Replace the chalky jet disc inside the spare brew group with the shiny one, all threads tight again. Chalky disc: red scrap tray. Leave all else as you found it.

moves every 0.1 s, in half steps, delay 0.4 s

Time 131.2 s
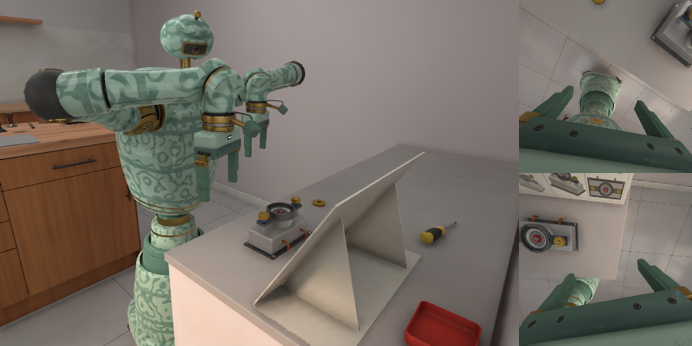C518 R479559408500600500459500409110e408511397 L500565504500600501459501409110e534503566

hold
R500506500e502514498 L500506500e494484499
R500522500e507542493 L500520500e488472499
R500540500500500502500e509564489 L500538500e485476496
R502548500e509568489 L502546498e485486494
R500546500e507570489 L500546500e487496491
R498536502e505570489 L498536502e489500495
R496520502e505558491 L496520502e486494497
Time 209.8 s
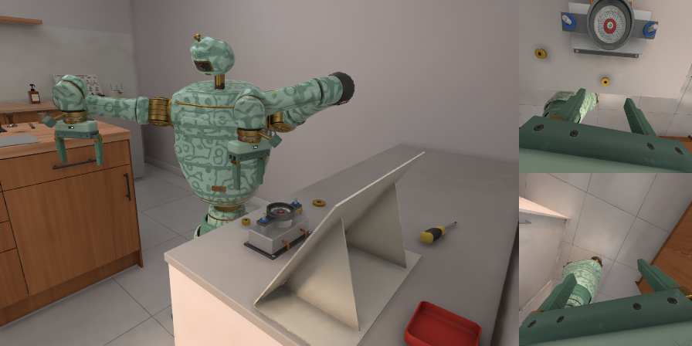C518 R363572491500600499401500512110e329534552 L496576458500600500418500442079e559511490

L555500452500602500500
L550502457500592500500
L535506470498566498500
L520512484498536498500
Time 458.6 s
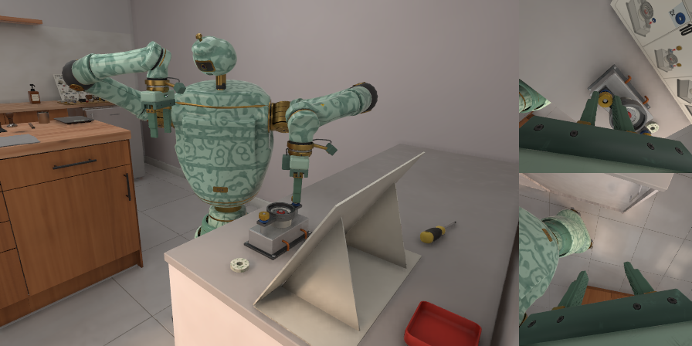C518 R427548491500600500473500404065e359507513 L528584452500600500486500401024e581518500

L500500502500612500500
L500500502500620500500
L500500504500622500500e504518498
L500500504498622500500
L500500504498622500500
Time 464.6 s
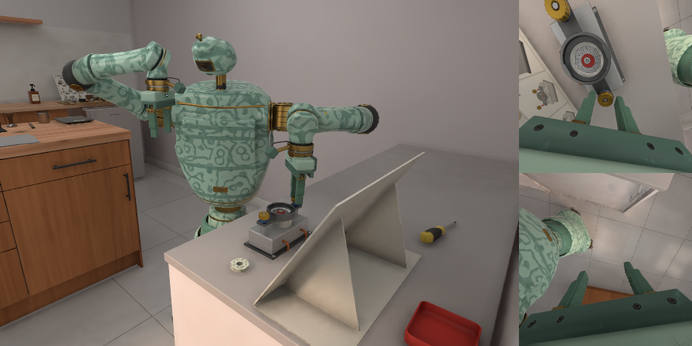C518 R427548491500600500473500404065e359507513 L528585452500600500474500596034e583534498

L500498500500380502500
L500498502500378500500
L500498502502378500500
L498498502502378502500
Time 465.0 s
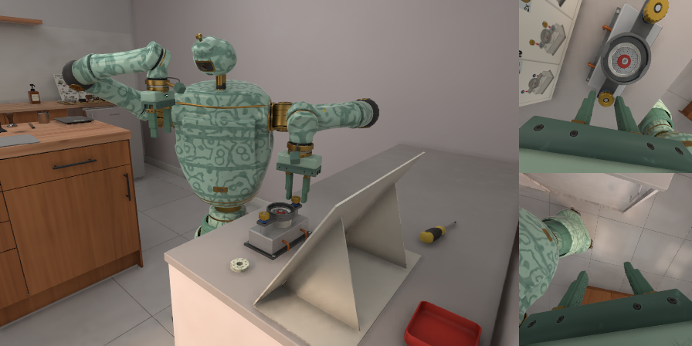C518 R427548491500600500473500404065e359507513 L528585452500600500408500540034e583530498

L500500500500380502500
L500498500500380500500
L500498500500380500500
L500498500500416500500
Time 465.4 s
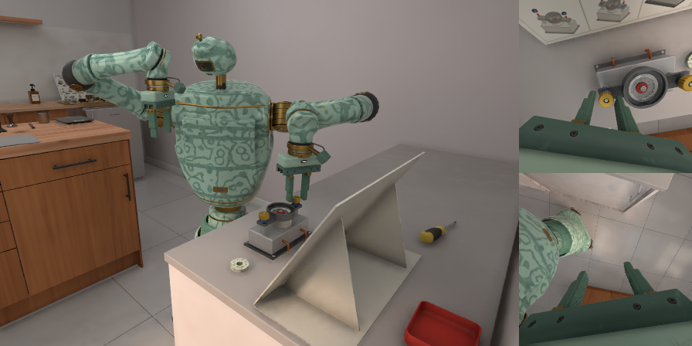C518 R427548491500600500473500404065e359507513 L528585452500600500412500453034e583525499

L500498502500462500466
hold
hold
hold
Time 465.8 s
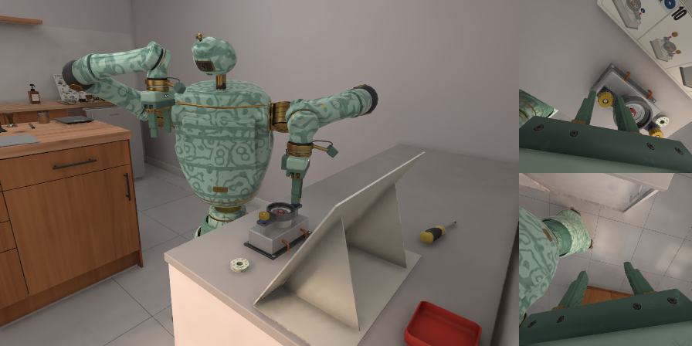C518 R427548491500600500473500404065e359507513 L528585452500600500478500402034e581520500

L500500502500502500500
L500500502500536500500
L500500502500584500500
L500500502500614500500
L500500502498620500500
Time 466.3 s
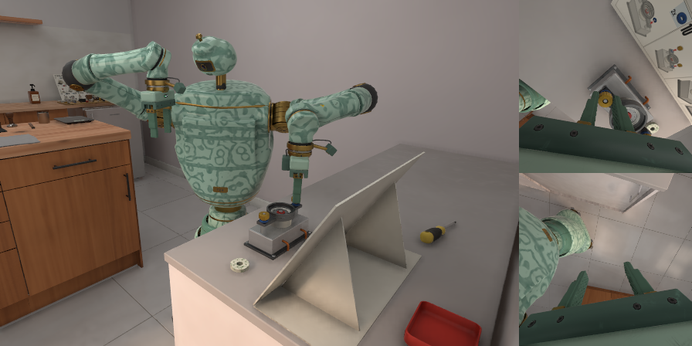C518 R427548491500600500473500404065e359507513 L528585452500600500487500401024e581518500

L500500502498622500500
L500500504498622500500
L500500504500622500500e504520498
L500500504500622500500
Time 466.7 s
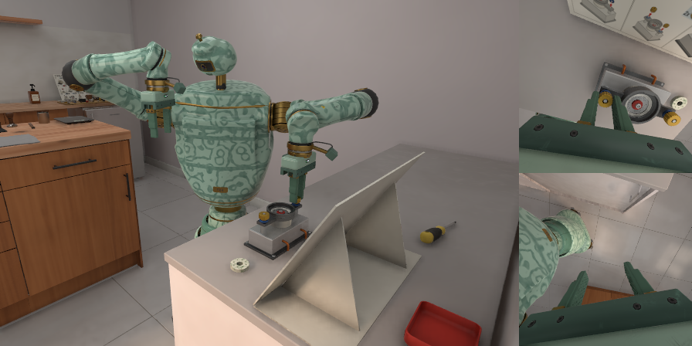C518 R427548491500600500473500404065e359507513 L528585452500600500431500427024e582522499

L500500504500622500500
L502500504498622500500
L502500504498622500500
L502500504500622498500
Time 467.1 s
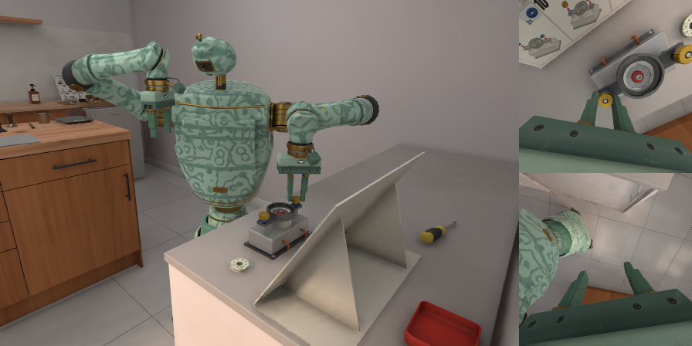C518 R427548491500600500473500404065e359507513 L528585452500600500400500508024e583527499

L502500504500622498500
L502502504498622498500
L504502502498622498500
L504502502498622498500
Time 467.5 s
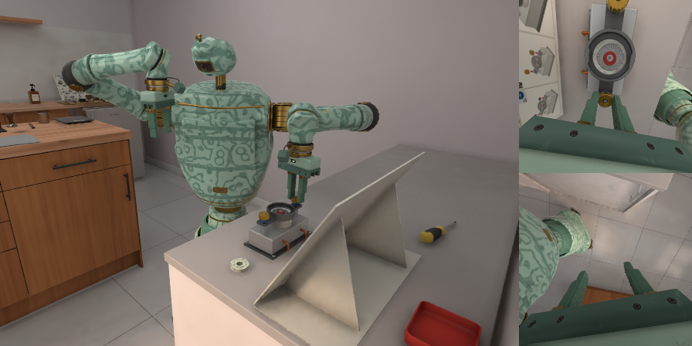C518 R427548491500600500473500404065e359507513 L528585452499600500444500583024e584532498

L504502502498620500500e500516500
L502502502498620500500
L502502502496624500500
L502502502496620500500
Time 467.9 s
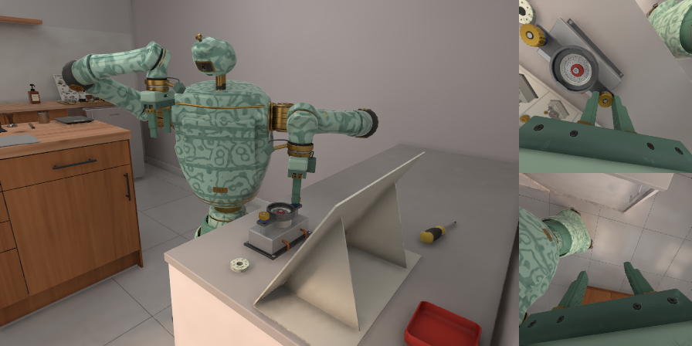C518 R427548491500600500473500404065e359507513 L528585452499600500531500595024e583537497

L502502502498622500500
L502502502498620500500
L502502500498620500500
L502502500498620500500
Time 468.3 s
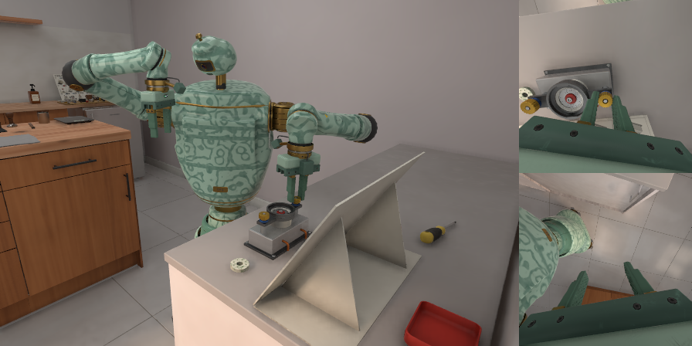C518 R427548491500600500473500404065e359507513 L528585452500600500593500536024e583541497

L502502502498622500500
L500502502498618502500
L500502502498586502500
L500502502500538500500
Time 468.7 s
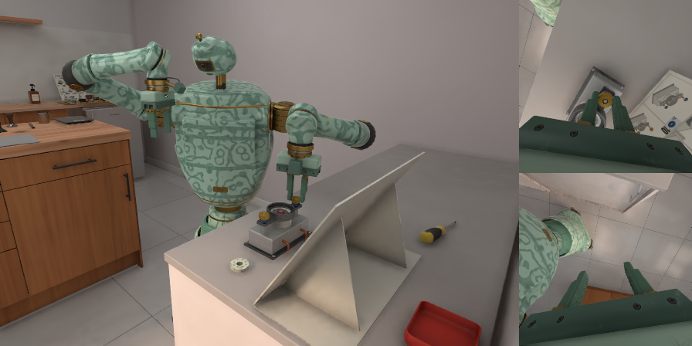C518 R427548491500600500473500404065e359507513 L528585452500600500586500449024e582546496

hold
hold
L500502502500500500510
hold
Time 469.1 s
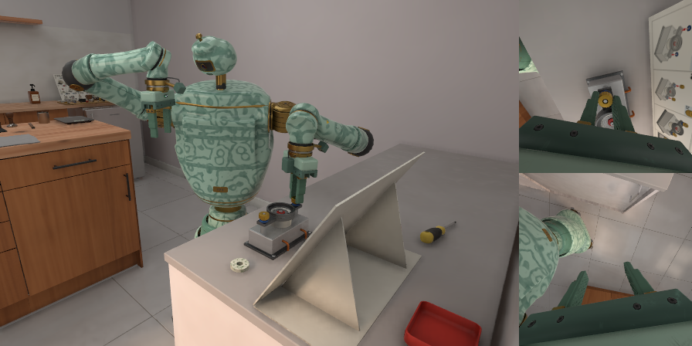C518 R427548491500600500473500404065e359507513 L528584452499600500533500405024e581552496

hold
hold
L500500500500484500500
L500500500500440500500
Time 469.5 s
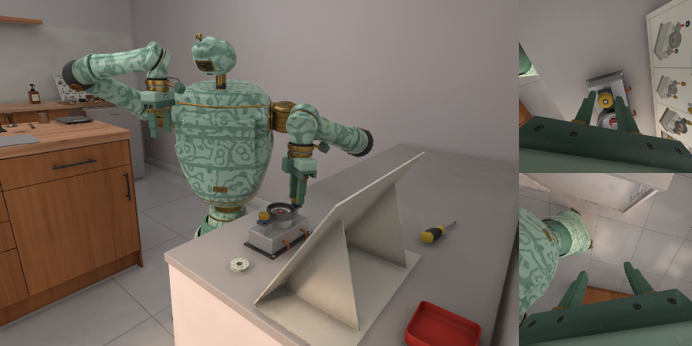C518 R427548491500600500473500404065e359507513 L528585452499600500531500405034e581552496

L500498502502400500500
L500496502502384500500
L500498500500382500500
L498498500500382500500
L500498502502380500500
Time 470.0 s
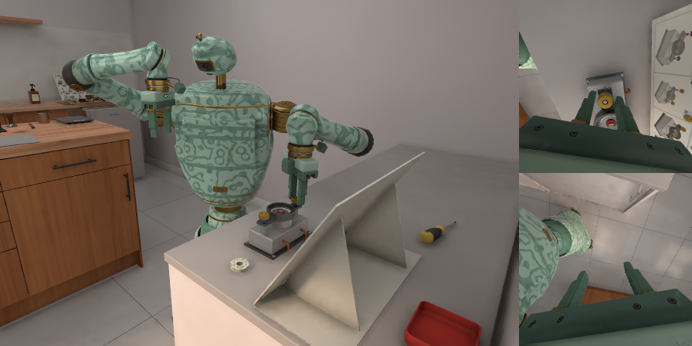C518 R427548491500600500473500404065e359507513 L528585452500600500548500412034e581551496

L500498502502382500500
L500498500500382500500
L500498500500380500500
L500498502502380500500
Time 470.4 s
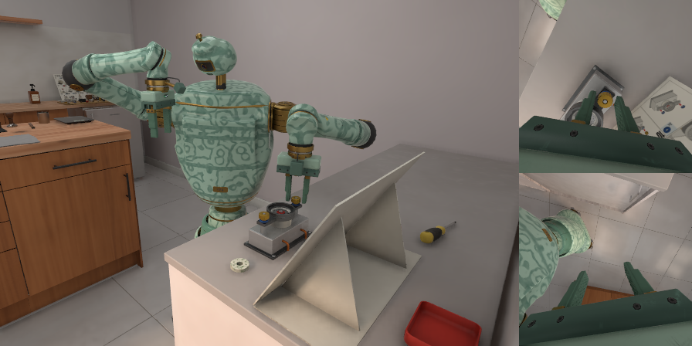C518 R427548491500600500473500404065e359507513 L528585452500600500598500480034e583545497

L500498502502382500500
L500498500500380500500
L500498500500382500500
L500498502500380502500
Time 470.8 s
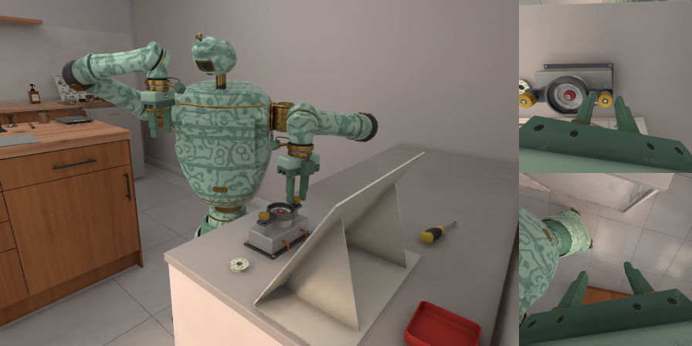C518 R427548491500600500473500404065e359507513 L528585452500600500577500563034e583540497

L500498502502382502500
L500498502502382500500
L498498500502382500500
L500498500500396500500
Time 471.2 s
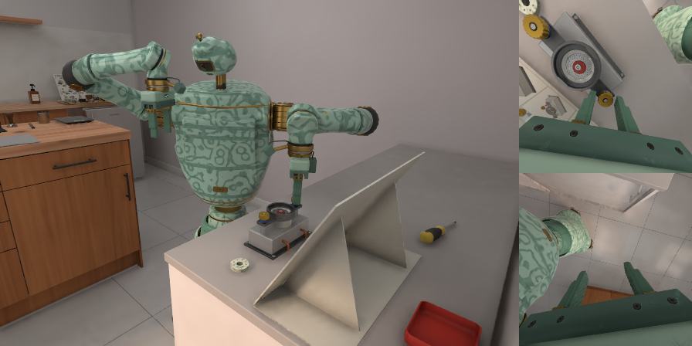C518 R427548491500600500473500404065e359507513 L528585452500600500501500600034e583535498

L500498502500438500500
L500500502500480500466
hold
hold
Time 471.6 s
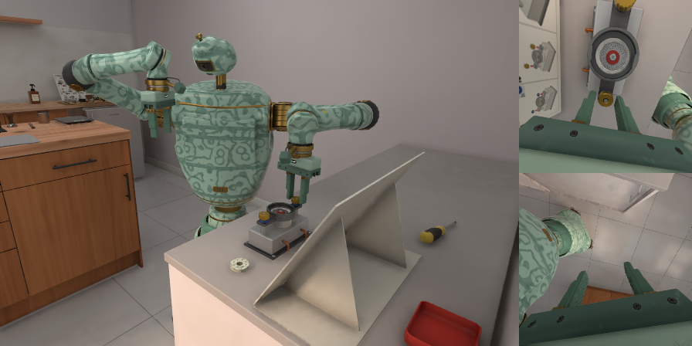C518 R427548491500600500473500404065e359507513 L528585452500600500424500565034e583530498

hold
L500498500500514500500
L500498500500558500500
L500500500500598500500
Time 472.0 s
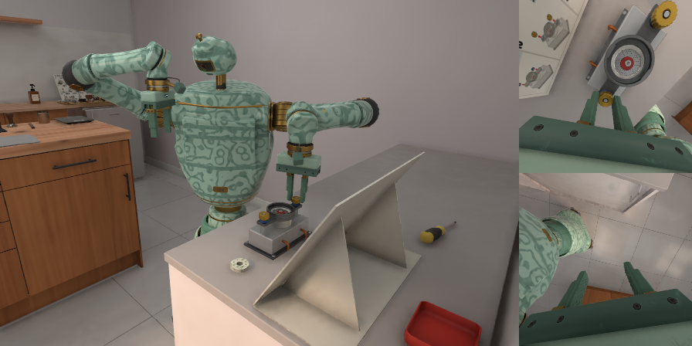C518 R427548492500600500473500404065e359507513 L528585452500600500409500541025e583529498

L500500500498616500500
L500500500498616500500
L500500502498616500500
L500500502498618500500
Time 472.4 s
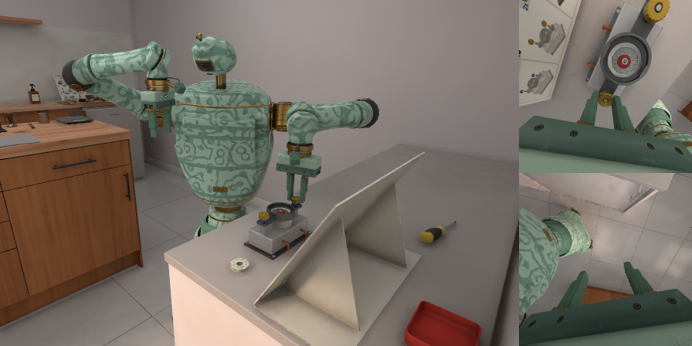C518 R427548491500600500473500404065e359507513 L528585452500600500418500557025e583530498

L500500502498618500500
L500500502498618500500
L500500502498618500500
L500500502496604500500
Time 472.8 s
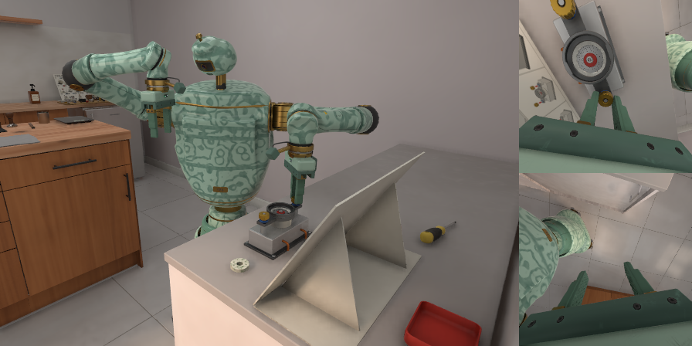C518 R427548491500600500473500404065e359507513 L528585452500600500489500599025e583535498

L500500502498562500500
hold
hold
L500500504500512502500
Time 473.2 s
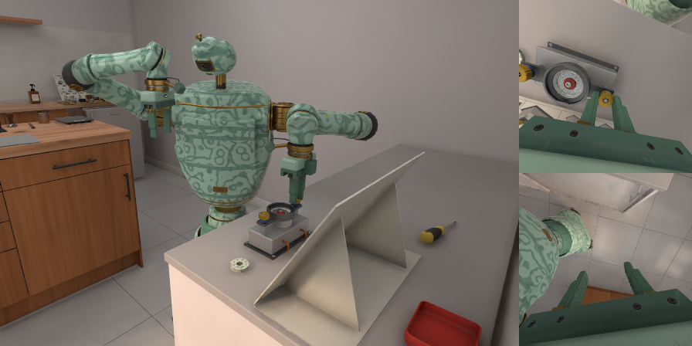C518 R427548491500600500473500404065e359507513 L528585452500600501568499573025e583540497

L500500504500526502500
L500500504500532502500
L500500504500532502500
L500500504498532502500
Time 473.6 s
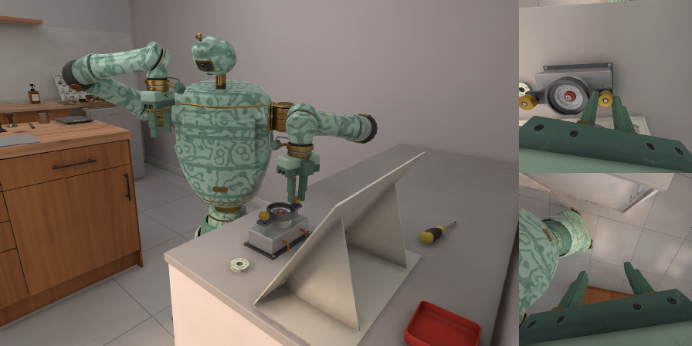C518 R427548491500600500473500404065e359507513 L528585452500600500586500552025e583541497

L500500504498532502500
L500500504500534500500
L500500504500532500500
L500500504500524500500
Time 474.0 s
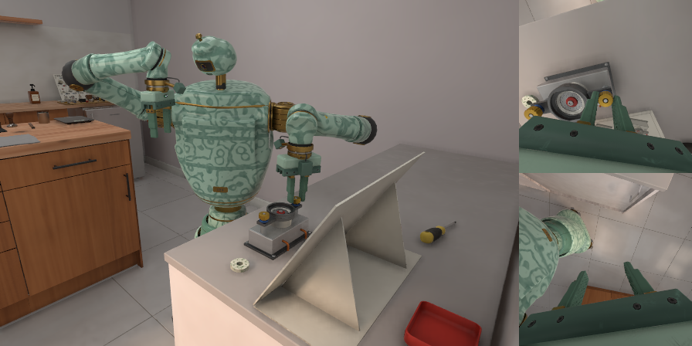C518 R427548491500600500473500404065e359507513 L528585452500600500594500533025e583543497

L500498502500500500500
hold
hold
hold
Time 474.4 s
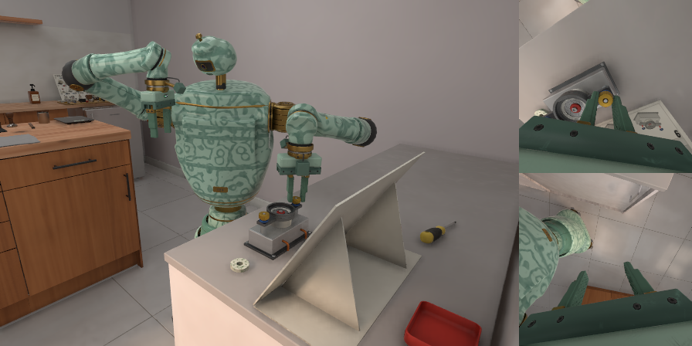C518 R427548491500600500473500404065e359507513 L528585452500600499599500510025e583544497

hold
R500500502500496500500 L500498502500498500510
R502504500496478500500 L500498502500498500509
R502508500494454501500 L500496502
R502514500490426503500 L500478502
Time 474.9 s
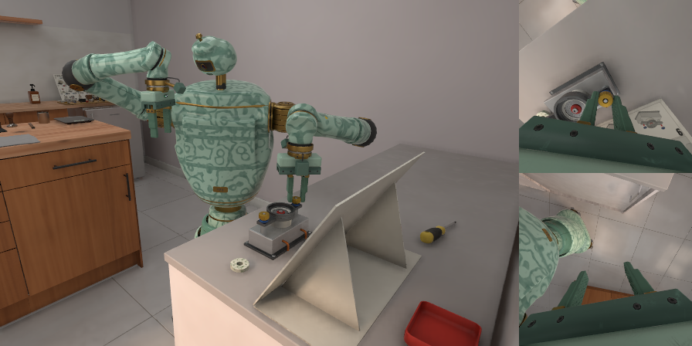C518 R427548491500600500473500404065e359507513 L528585452500600499600500510025e583544497

R504518498486404505500 L501456506500494500540
R506518497487396507500 L499438524500476500540
R506518497487394509500 L495430547500456500532
R506518499485394514500 L493428567502438500500
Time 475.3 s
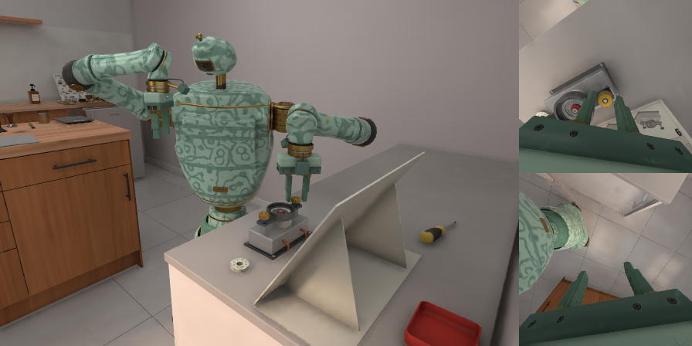C518 R427549491500600497496497400065e359507513 L528584452500600500599500510034e583544497

R504518498486396516500 L492434579502428500500
R504518498488404517500 L494442575502430500500
R504516498490416517500 L495452565502438502500
R504510500491438513500 L495464549502454502500
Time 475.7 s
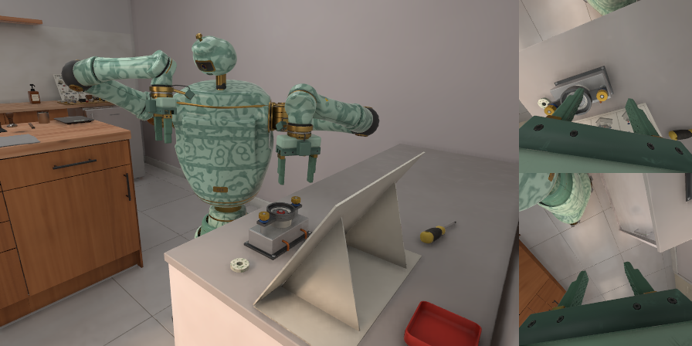C518 R428554490499599486567490426065e359507514 L527571458500600499595500532080e584536498

R502506500495462509500 L497478530504472500500
R500502500498482504500 L498490516504486500500
R500500500
R500498500500500500500 L500498502
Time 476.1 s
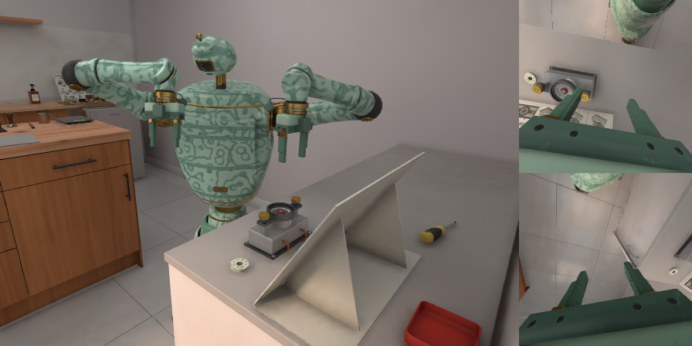C518 R429557490499597477599497484065e358507514 L526560473499600499569501572080e588525505

L500498502500500500500
hold
R500500502
B501497503
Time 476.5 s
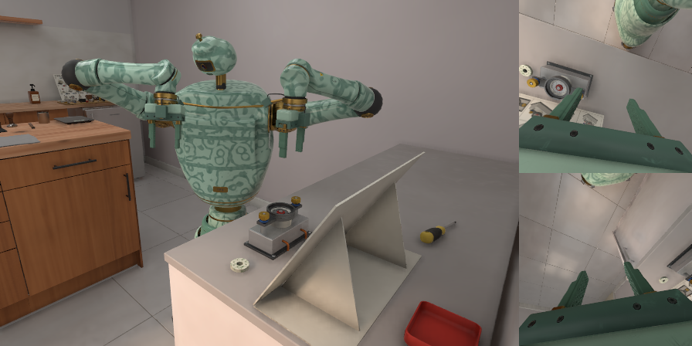C518 R429558490499597476600500496065e358507514 L526558476500600500562500579080e588522506

B503493508
B506488514
B509482520
B512477526
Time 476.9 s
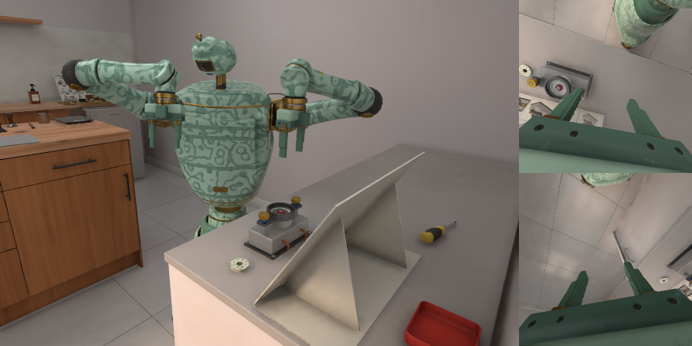C518 R429558490499597476600500496065e358507514 L526558476500600500562500579080e588522507

B514472531
B516468536
B519463541
B521460545
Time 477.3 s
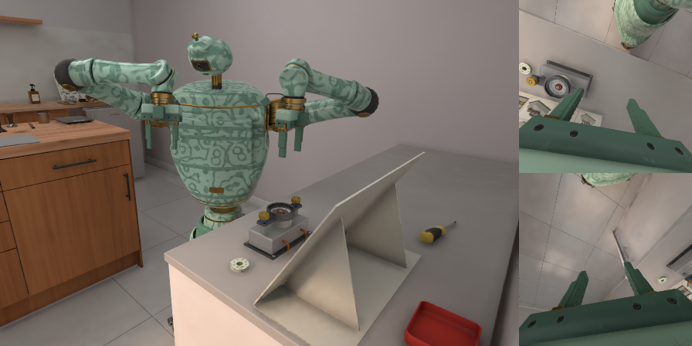C518 R428558485500597476600500501065e356507508 L525558476500600500558500581080e586522509

B523456550
B525453554
B526451556
B527448559
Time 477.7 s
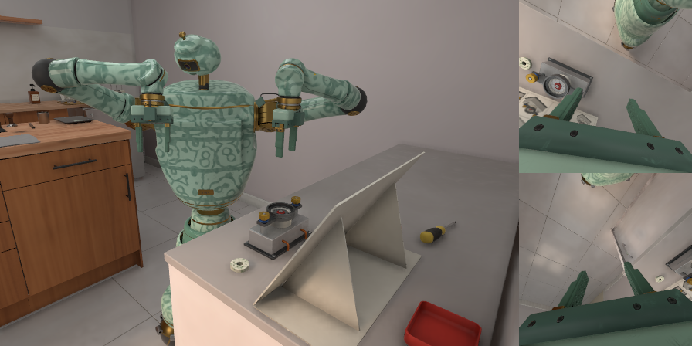C518 R424558475503597476599500512065e351507491 L521558477500600500549500587080e579522516

B528446561
B529445562
B530444563
B530444564
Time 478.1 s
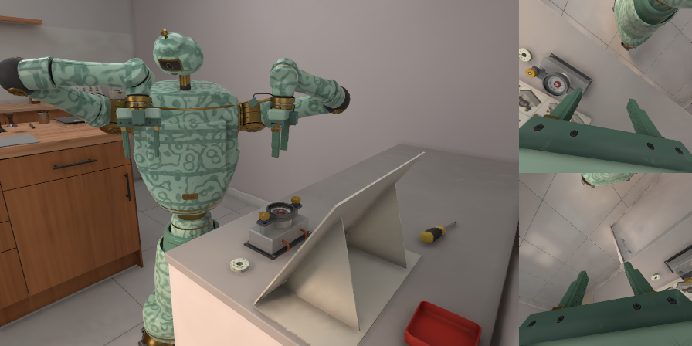C518 R421558460507597476596500528065e346507465 L516558478500600500534500594080e567522525

B531443565
B530444564
B529446561
B529447560
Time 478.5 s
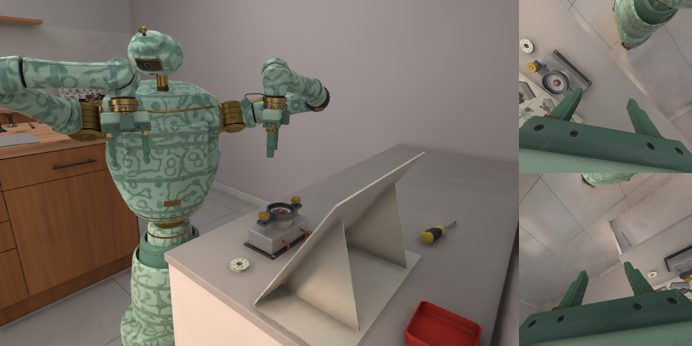C518 R420558442511597478589500545065e346507433 L511558477500600500516500599080e552522534

B527449557
B525452555
B524455552
B522458548
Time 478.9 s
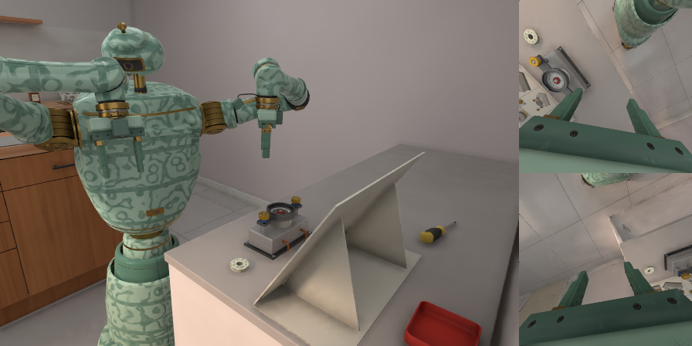C518 R423558425515597481579500561065e351507402 L505558476500600500497500600080e535522539

B520461544
B517466538
B515470533
B513474529
